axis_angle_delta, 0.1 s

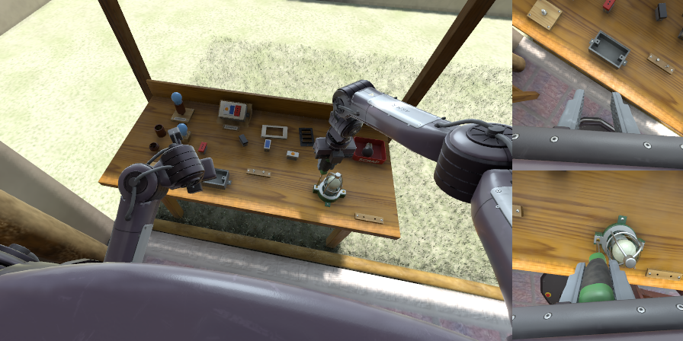R 600 -126 180, 0 0 -100, 24 -97 0, 29. L 419 243 273, 37 20 -91, 48 -88 0, 34. Base. Head 11 57. Camera 125 14 840, 53 11 -84, 20 -98 0

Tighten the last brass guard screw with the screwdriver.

right position: 0.0 0.0 -0.1; rotation: 0.00 0.00 1.00 25.5; gripper: 0.0
left position: 0.0 0.0 0.0; rotation: 0.99 -0.10 0.04 0.1
base: 0.0 0.0 0.0
